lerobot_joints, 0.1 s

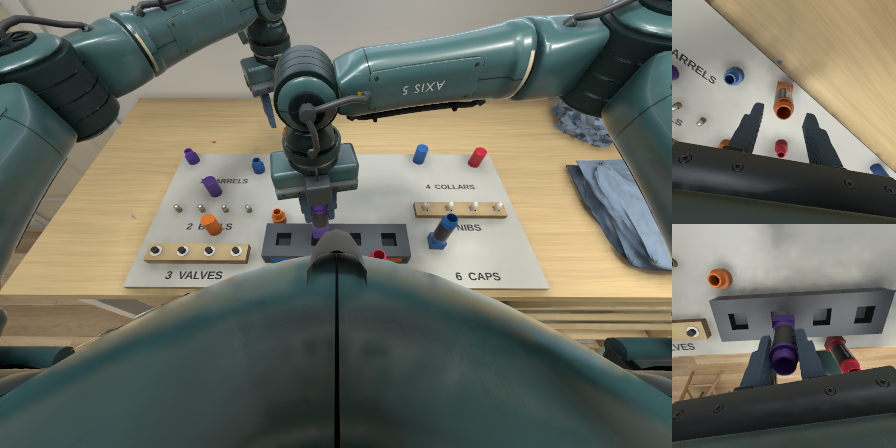R joints 95 11 -95 107 -87 85 -94, 347 29 130, -1 -1 -100, 17 -98 1, 27. L joints 88 15 -86 55 86 -92 68, 599 114 135, 1 0 -100, 47 -88 0, 46. Torso joints 367. Base. Head 0 57. Camera 99 1 481, 54 0 -84, 0 -100 0
{"right_j1.pos": 94.5, "right_j2.pos": 11.1, "right_j3.pos": -95.1, "right_j4.pos": 107.0, "right_j5.pos": -86.6, "right_j6.pos": 85.1, "right_j7.pos": -94.5, "right_grip.pos": 24, "left_j1.pos": 88.1, "left_j2.pos": 15.1, "left_j3.pos": -85.6, "left_j4.pos": 55.0, "left_j5.pos": 86.2, "left_j6.pos": -91.8, "left_j7.pos": 67.9, "left_grip.pos": 42, "t1.pos": 366.5, "forward.pos": 0.0, "left.pos": 0.0, "turn_left.pos": 0.0, "pan.pos": 0.1, "tilt.pos": 57.2}

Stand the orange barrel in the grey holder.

{"right_j1.pos": 93.7, "right_j2.pos": 10.1, "right_j3.pos": -95.7, "right_j4.pos": 106.3, "right_j5.pos": -87.7, "right_j6.pos": 84.2, "right_j7.pos": -94.0, "right_grip.pos": 0, "left_j1.pos": 88.1, "left_j2.pos": 15.1, "left_j3.pos": -85.6, "left_j4.pos": 55.0, "left_j5.pos": 86.2, "left_j6.pos": -91.8, "left_j7.pos": 68.0, "left_grip.pos": 42, "t1.pos": 366.5, "forward.pos": -0.2, "left.pos": -0.1, "turn_left.pos": 0.0, "pan.pos": 0.2, "tilt.pos": 57.2}
